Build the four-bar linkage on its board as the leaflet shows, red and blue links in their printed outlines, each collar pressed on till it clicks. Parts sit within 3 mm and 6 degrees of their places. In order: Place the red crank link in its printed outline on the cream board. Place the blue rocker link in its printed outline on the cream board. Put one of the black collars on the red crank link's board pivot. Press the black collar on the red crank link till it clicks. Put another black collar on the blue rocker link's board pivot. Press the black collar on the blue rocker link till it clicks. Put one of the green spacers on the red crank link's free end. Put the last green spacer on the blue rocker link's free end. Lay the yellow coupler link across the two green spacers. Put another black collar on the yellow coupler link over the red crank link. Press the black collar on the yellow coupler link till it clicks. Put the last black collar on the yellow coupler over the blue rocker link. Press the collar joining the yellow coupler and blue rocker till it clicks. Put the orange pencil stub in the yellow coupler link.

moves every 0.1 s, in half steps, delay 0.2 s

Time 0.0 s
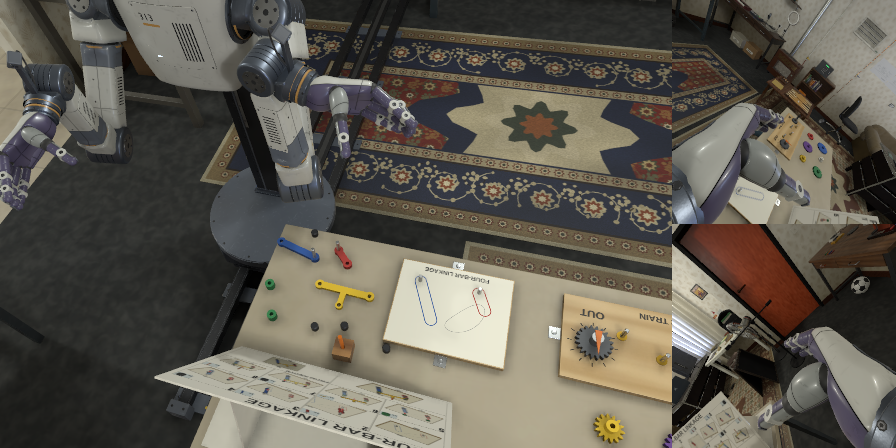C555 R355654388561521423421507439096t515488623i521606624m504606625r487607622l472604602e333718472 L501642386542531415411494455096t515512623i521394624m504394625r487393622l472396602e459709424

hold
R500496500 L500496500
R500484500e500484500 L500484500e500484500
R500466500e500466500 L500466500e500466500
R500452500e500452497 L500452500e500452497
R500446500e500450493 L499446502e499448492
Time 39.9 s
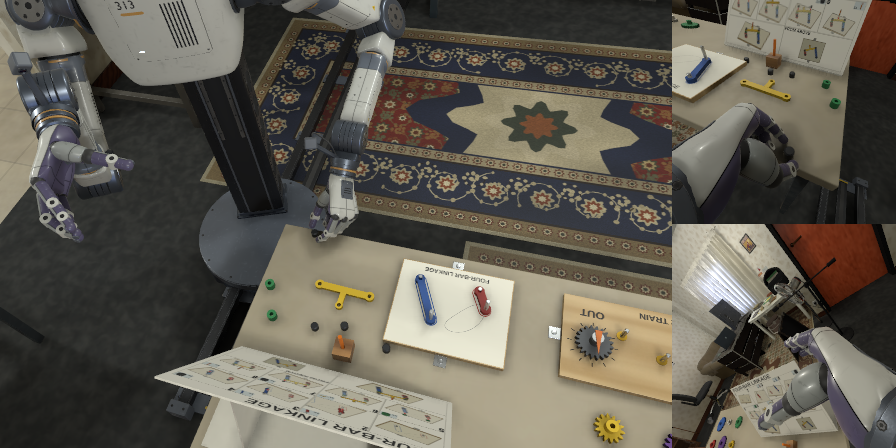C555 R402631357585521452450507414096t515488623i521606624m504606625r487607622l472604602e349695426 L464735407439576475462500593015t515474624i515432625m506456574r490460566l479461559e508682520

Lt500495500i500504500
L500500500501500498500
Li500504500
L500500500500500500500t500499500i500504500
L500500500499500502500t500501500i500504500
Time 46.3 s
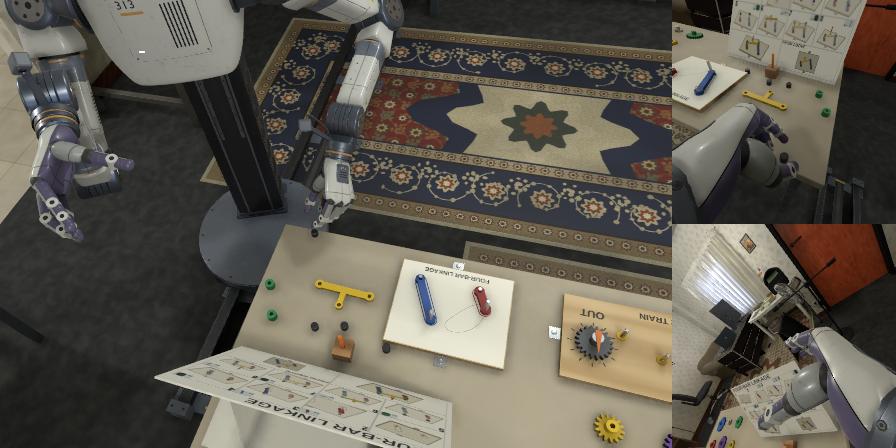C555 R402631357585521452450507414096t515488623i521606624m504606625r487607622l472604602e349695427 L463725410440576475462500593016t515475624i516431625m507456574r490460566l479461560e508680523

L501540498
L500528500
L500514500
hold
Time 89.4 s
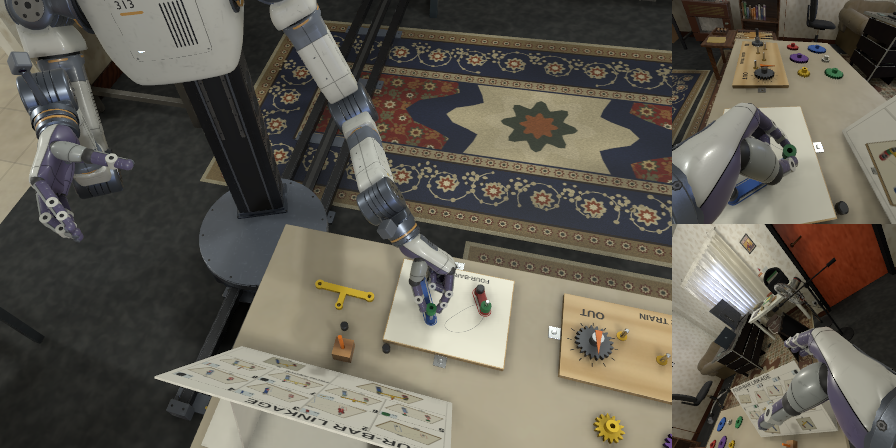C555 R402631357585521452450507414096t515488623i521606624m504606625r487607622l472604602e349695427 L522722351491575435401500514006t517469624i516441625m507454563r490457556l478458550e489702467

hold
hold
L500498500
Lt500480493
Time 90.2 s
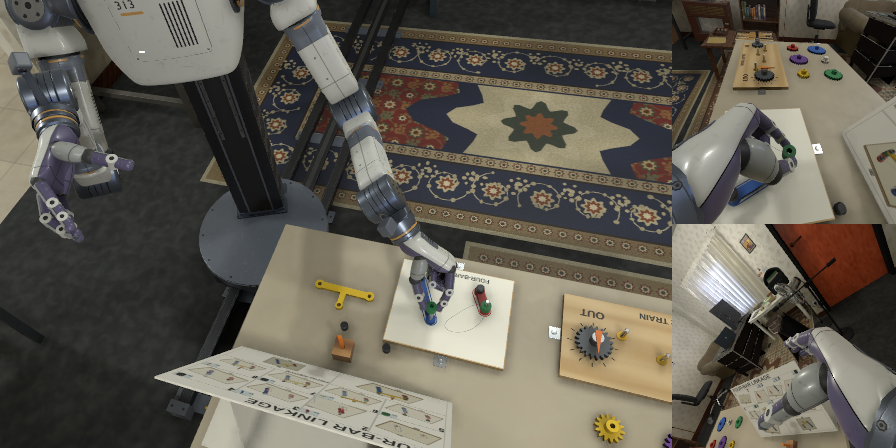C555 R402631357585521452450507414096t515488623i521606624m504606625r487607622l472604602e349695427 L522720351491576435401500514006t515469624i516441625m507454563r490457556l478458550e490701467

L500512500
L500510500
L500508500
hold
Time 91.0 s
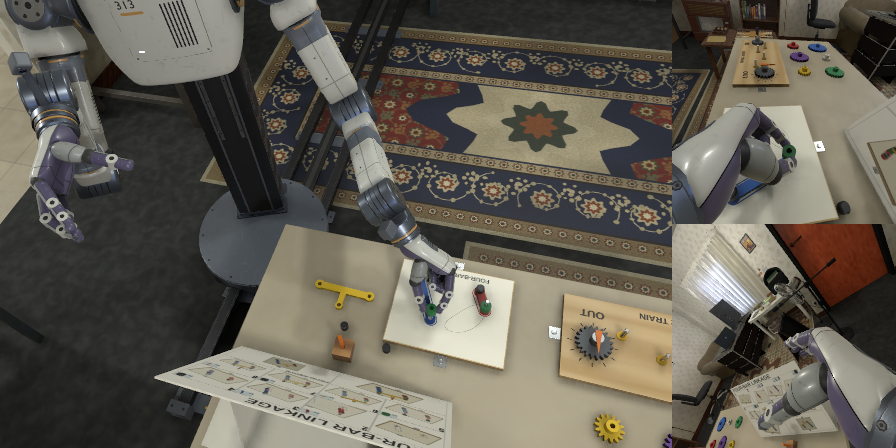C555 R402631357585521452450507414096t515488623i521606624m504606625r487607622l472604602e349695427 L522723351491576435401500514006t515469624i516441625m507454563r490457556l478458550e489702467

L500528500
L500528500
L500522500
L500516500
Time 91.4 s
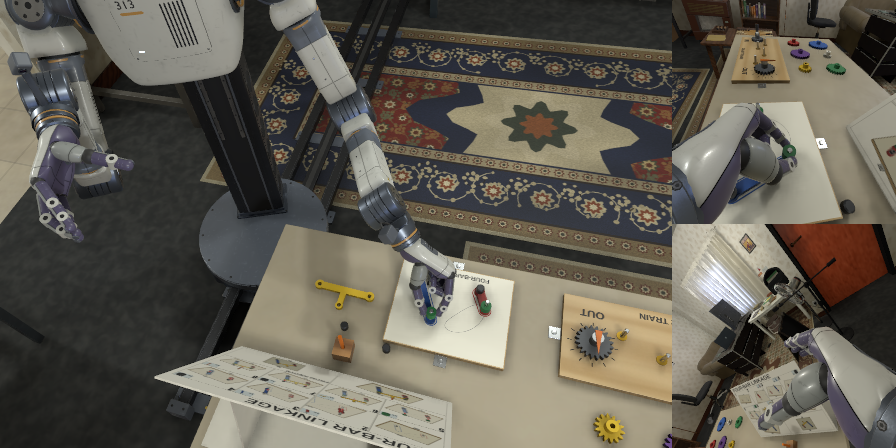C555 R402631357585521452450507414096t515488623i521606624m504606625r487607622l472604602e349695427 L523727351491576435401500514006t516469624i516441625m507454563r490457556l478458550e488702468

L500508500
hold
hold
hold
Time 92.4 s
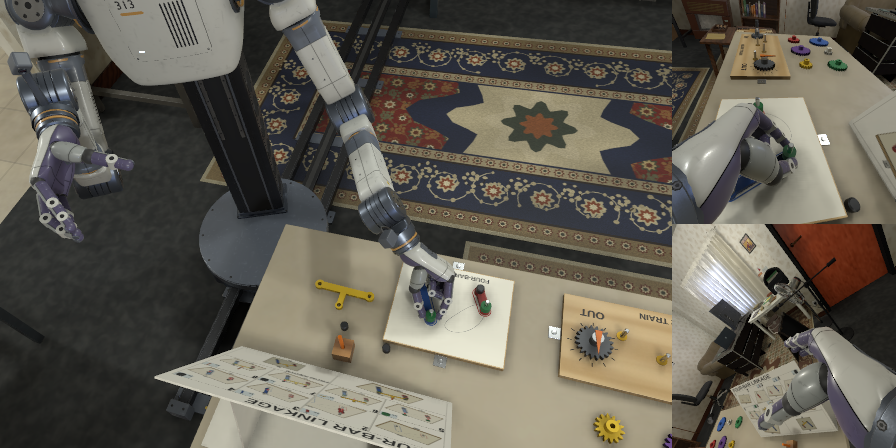C555 R402631357585521452450507414096t515488623i521606624m504606625r487607622l472604602e349695427 L523730351491576435401500514009t515471624i516440626m507454563r490457556l478458550e487703468

L489456505t500503500i500494500m500501504r500501504l500502504e508498503
L479450509m500501506r500502504l501502506e499502504
L461456516m500499504r500500506e490506510
L450470521l501500504e481510516
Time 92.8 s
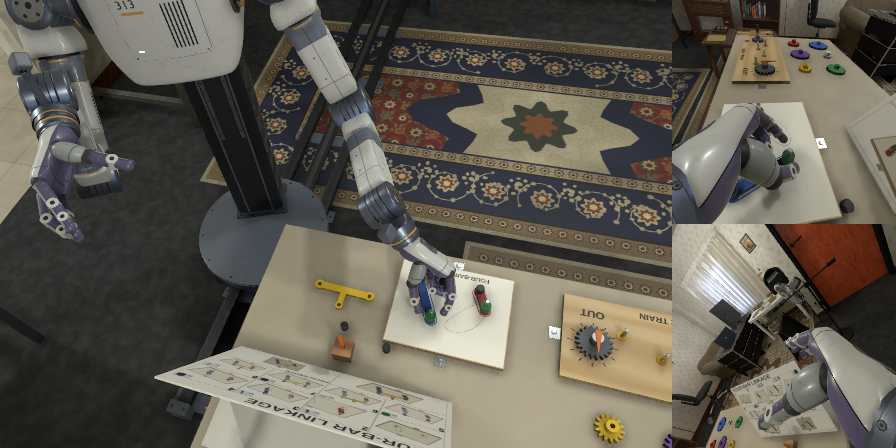C555 R402631357585521452450507414096t515488623i521606624m504606625r487607622l472604602e349695427 L522724352491576435401500514020t515477624i515430626m507456567r490459559l478460554e489702468

L454488519m500500502l500500502e480510518
L468500514m500500502r500500502e483508513
L483504507l500500501e491504509
Lm500500502
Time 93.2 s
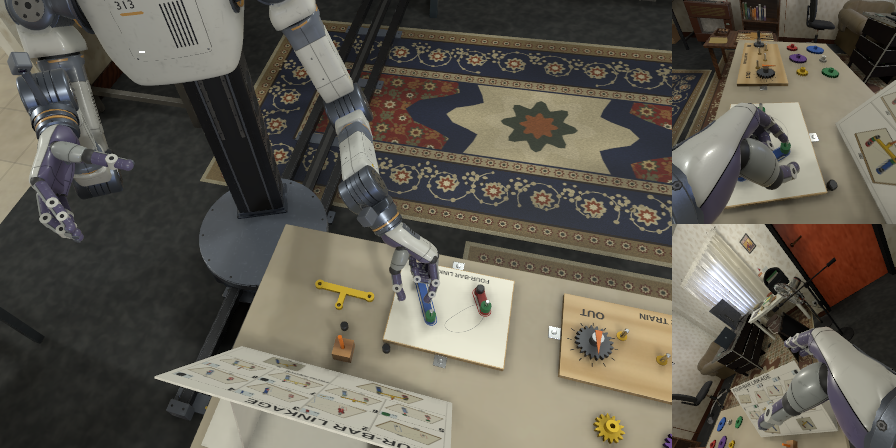C555 R402631357585521452450507414096t515488623i521606624m504606625r487607622l472604602e349695427 L513717356491576435401500514019t515477624i515430626m507455571r490459565l479461559e486704471

hold
hold
Lt500501500i500499500
Lt499508502i499490502
Lt499521502i499477501
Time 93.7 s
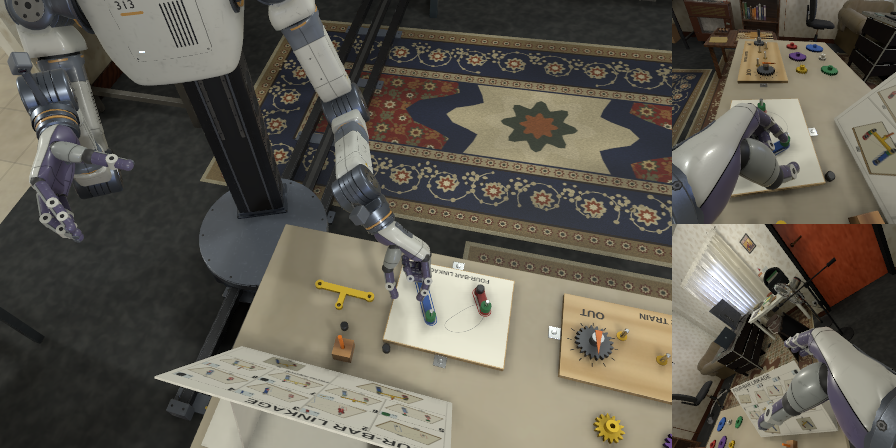C555 R402631357585521452450507414096t515488623i521606624m504606625r487607622l472604602e349695427 L511718356491576435401500514019t515477624i515430626m507456574r490460566l478461560e485704472

Lt500530499i500471498
Lt501527497i501476496m500501501
hold
hold
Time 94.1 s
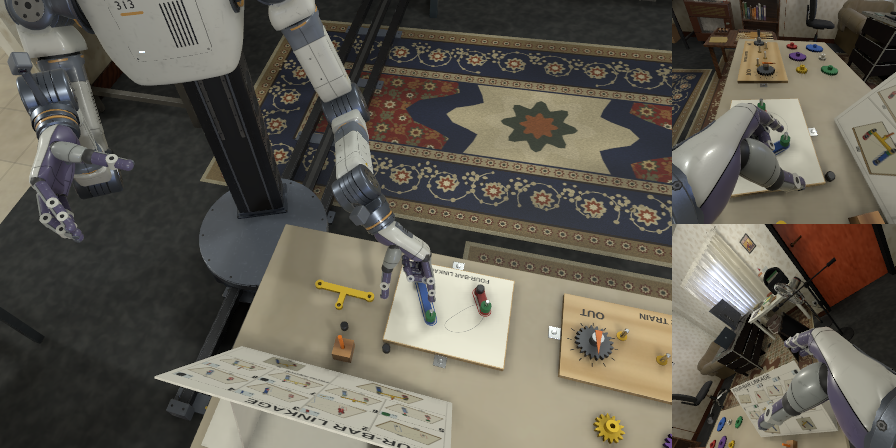C555 R402631357585521452450507414096t515488623i521606624m504606625r487607622l472604602e349695427 L511718356491576435401500514056t515501625i514403626m507456574r490460566l478461560e485704472

hold
hold
L497496500503506500500t500485501i500511501
L493494503506514499500t500484501i500511502
L489492505508524499500t500486499i500514499
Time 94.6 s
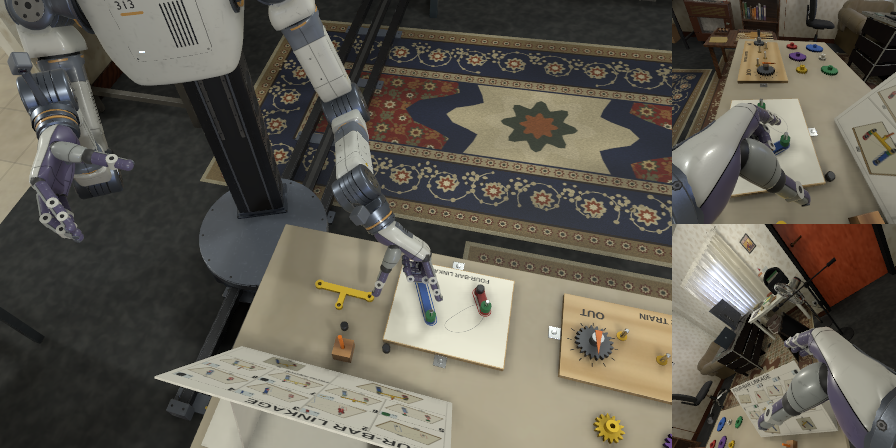C555 R402631357585521452450507414096t515488623i521606624m504606625r487607622l472604602e349695427 L511718356491576435401500514072t515512623i515394624m507457575r490460566l478461560e485704472

L487494505512532497500t500491493i500513490
L481494506513540495500t500489486i500513486
L478496506517546493500t500490485i501511485
L477498508519550491500t501489488i501510491e570462508
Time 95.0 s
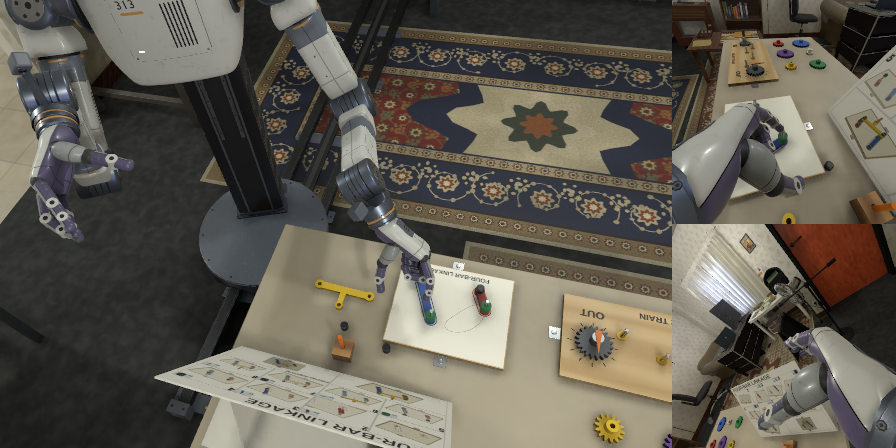C555 R402631357585521452450507414096t515488623i521606624m504606625r487607622l472604602e349695427 L509717357483579442404500528044t516494622i515413623m507457575r490460566l478461560e491702473

L475498507518552488500t501489494i501510496e571458504
L475500507517552487500t501492498i501506499
L473500507517552487500t500497500i500505500
L473502507515552486500i500503500
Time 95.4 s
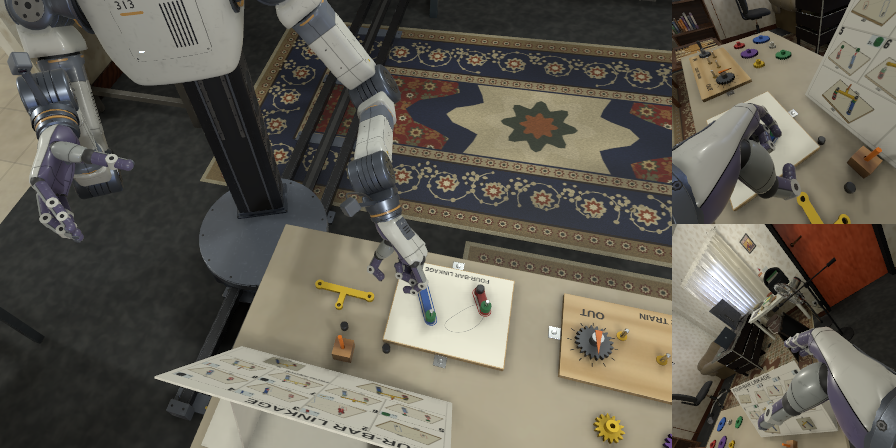C555 R402631357585521452450507414096t515488623i521606624m504606625r487607622l472604602e349695427 L504717360472587460419501559023t516480607i517427608m507457575r490460566l478461560e504695475

L473502507512552484500
L474504509510550483500t500497500i500501500
L471506509510550483500t500500499i500501500
L471508509507550483500t501496498i501505498m500500498r500500498l501500499
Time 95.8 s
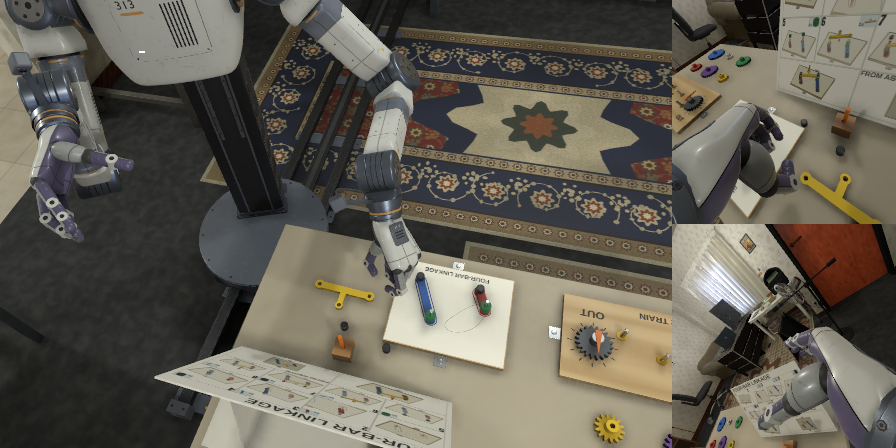C555 R402631357585521452450507414096t515488623i521606624m504606625r487607622l472604602e349695427 L498717362470594481446500584017t516477607i517432608m507457575r490460566l478461560e513687473

L471510509506552482500t500499499i500502499m499500499r500500499
L471512509504552481500t501494499i501505498m500500498r500500498l500500498
L470514511502550480500t500500501i499497501m500500501r500500501l500500501
L470520511500550480500l500500501
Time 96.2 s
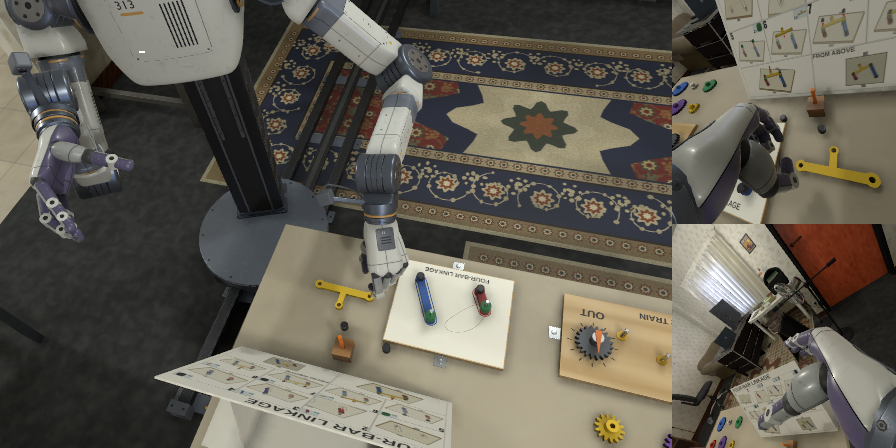C555 R402631357585521452450507414096t515488623i521606624m504606625r487607622l472604602e349695427 L492719364479598495479500598012t517474605i518436606m506457573r490460565l479461559e519682471

L471522509498548482500t500502501
L476526510499540484500
L480530508497532488500
L487530505497522490500
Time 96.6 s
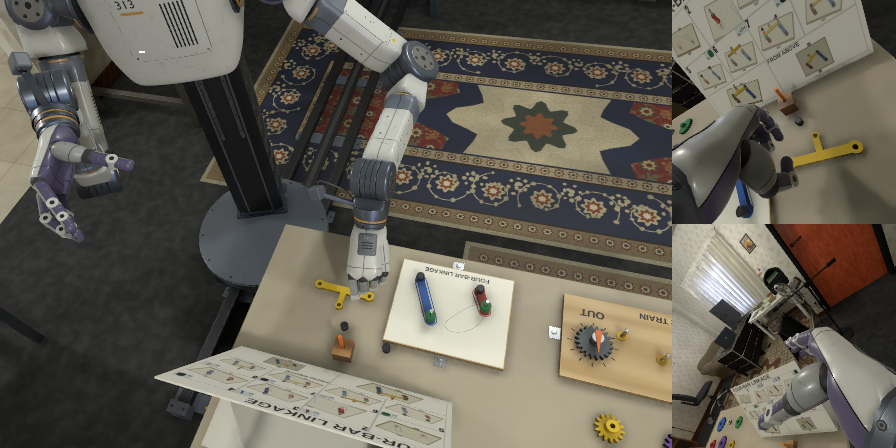C555 R402631357585521452450507414096t515488623i521606624m504606625r487607622l472604602e349695427 L487723367493600501514500599013t517473606i517433607m506457574r490460566l479461560e521678468

L492528504498514496500
L496518502
hold
L500500500500500500500
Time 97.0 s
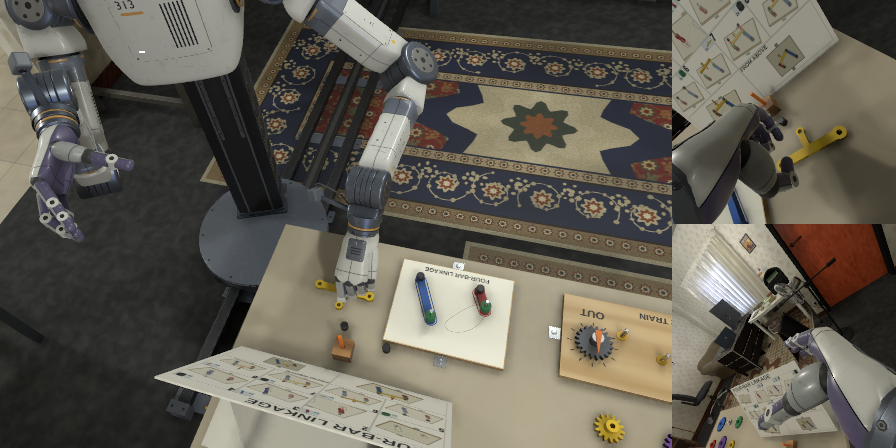C555 R402631357585521452450507414096t515488623i521606624m504606625r487607622l472604602e349695427 L484729368500600500532500595013t517473606i517433607m506457574r490460566l479461560e521679468

L500500500
hold
L500508500
L500520500
L500534500
L500542500
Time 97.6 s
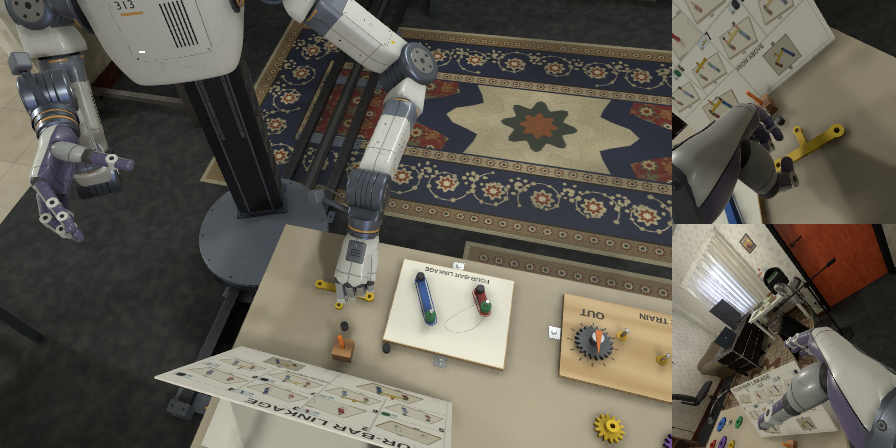C555 R402631357585521452450507414096t515488623i521606624m504606625r487607622l472604602e349695427 L484730368500600500532500595013t517473606i517433607m506457574r490460566l479461560e521679468

L500540500
L500532500
L500520500
hold
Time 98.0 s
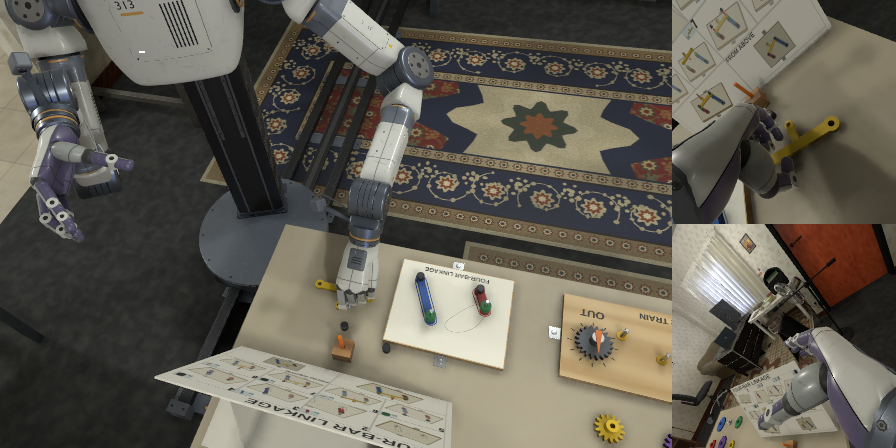C555 R402631357585521452450507414096t515488623i521606624m504606625r487607622l472604602e349695427 L484738368499600500532500595013t517473606i517433607m506457574r490460566l479461560e518681468

L500504503i500500501
hold
hold
Lt500490500i501510501
Lt500498500i500502500
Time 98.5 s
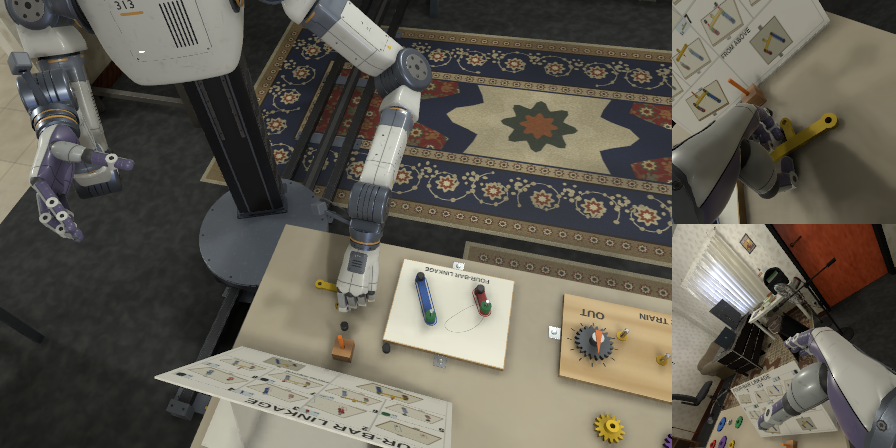C555 R402631357585521452450507414096t515488623i521606624m504606625r487607622l472604602e349695427 L484740368499600499532501595013t517473606i517433607m506457574r490460566l479461560e518682468

Lt501495498i501504498m500500497r500500497l500500498
Lt501494497i501504497l501500497
Lt501494498m500500497r500500497
L500500500m500500497r500500497l501499497
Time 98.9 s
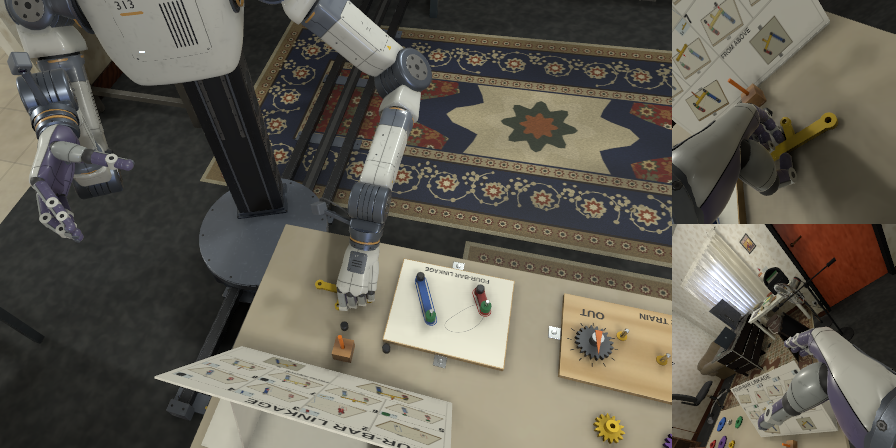C555 R402631357585521452450507414096t515488623i521606624m504606625r487607622l472604602e349695427 L484740368500600500532501595006t517468606i518438607m507457574r490460565l479461559e518682468

L500490500i500505499m500500497r500500497
L501476498i501505499m500500497r500500497l500500498
L513456495500498500500t500495498i501506498m500500497r500500497l500500498
L533442492500492500500t500494498m500500497l500500498
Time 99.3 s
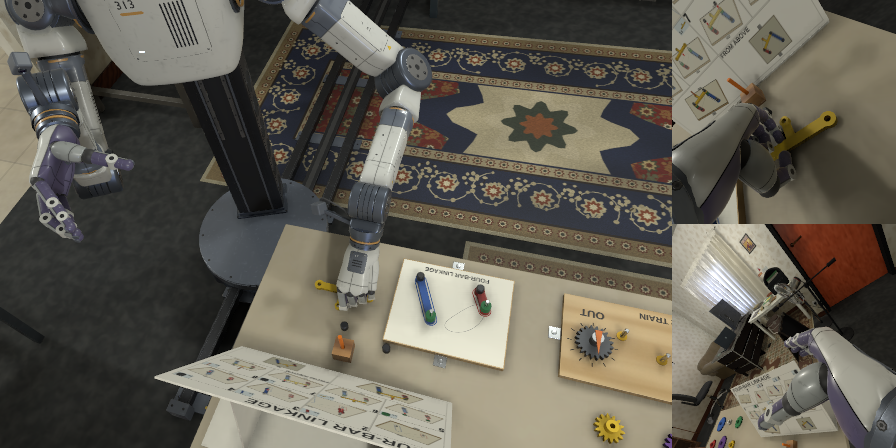C555 R402631357585521452450507414096t515488623i521606624m504606625r487607622l472604602e349695427 L484740368500600500532500595003t518466605i518439606m507457569r490460561l479460555e518682468

L556438484499486502500i501506498m500500497r500499497l500499498
L578446477499482502500m500500497l500499498
L595458474499478502500
L603470473499476502500i501507497m500499498r499499499l500499499
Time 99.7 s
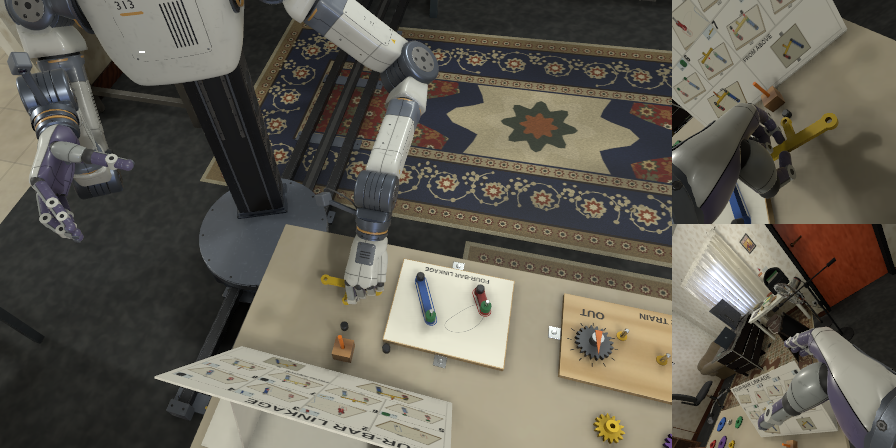C555 R402631357585521452450507414096t515488623i521606624m504606625r487607622l472604602e349695427 L490729366499600499527501596003t518466605i518439607m507457566r490460558l479460553e522678468

L605478470499476502500
L605484470497476500500
L604490471497476500500t501493497m500499500r500498499
L604496471497474500500
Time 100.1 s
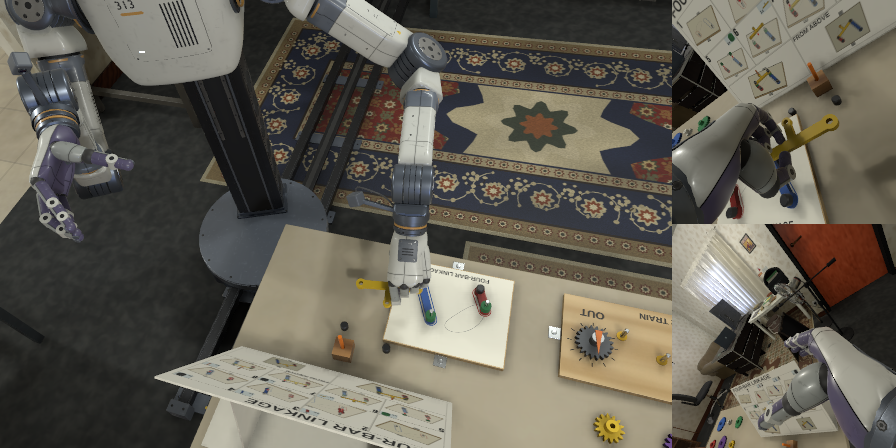C555 R402631357585521452450507414096t515488623i521606624m504606625r487607622l472604602e349695427 L510722361498600498512502599003t517466606i518440608m507456563r490458556l478459551e525673467

L596502473497476500500
L583508476497480500500
L562514483499486502500
L537520490498490499500
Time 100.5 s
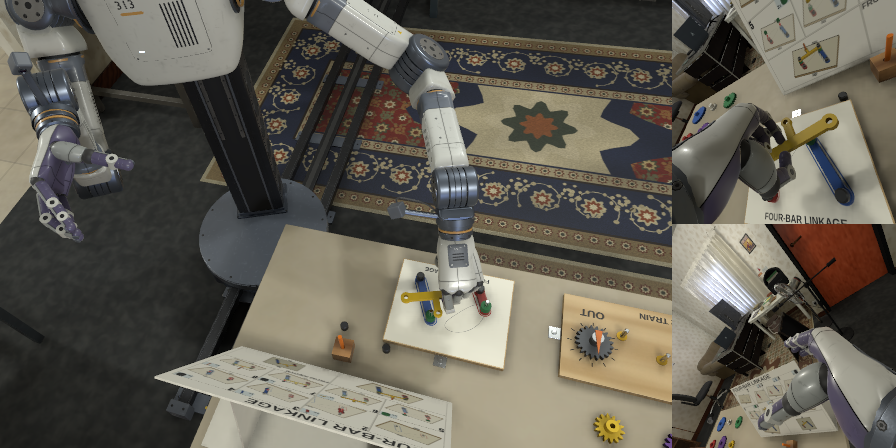C555 R402631357585521452450507414096t515488623i521606624m504606625r487607622l472604602e349695427 L531721355497600496494503600003t518466606i518440608m507455563r490457556l478458551e525671462

L516518494
L506510499
hold
hold
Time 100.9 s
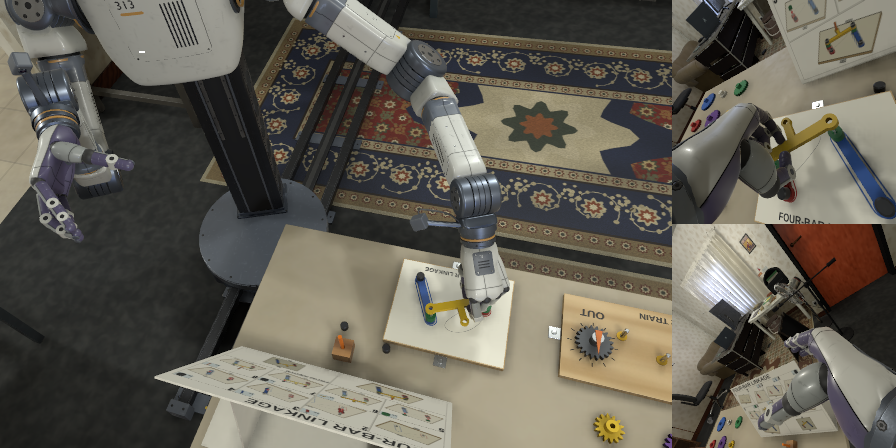C555 R402631357585521452450507414096t515488623i521606624m504606625r487607622l472604602e349695427 L540725352497600495487504599003t518466606i518440608m507455563r490457556l478458551e523672459

hold
L498502503500498503500
L497504505
L498506503
L501506498
